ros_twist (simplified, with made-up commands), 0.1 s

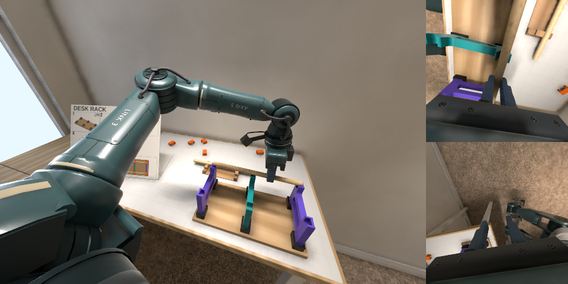R 321 -300 223, 0 1 -100, -97 -26 0, 39. L 479 71 127, 1 -7 -100, 97 26 -1, 14. Base. Head 33 32. Camera 104 48 461, 71 46 -53, 54 -84 0

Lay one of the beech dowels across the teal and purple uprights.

right_twist: {linear: {x: 0.000, y: 0.000, z: 0.000}, angular: {x: 0.00, y: 0.00, z: 0.00}}
right_gripper: {position: 0.039}
left_twist: {linear: {x: 0.005, y: -0.003, z: -0.032}, angular: {x: 0.00, y: 0.00, z: 0.00}}
left_gripper: {position: 0.000}
cmd_vel: {linear: {x: 0.000, y: 0.000}, angular: {z: 0.00}}
head: {pan: 0.00, tilt: 0.00}
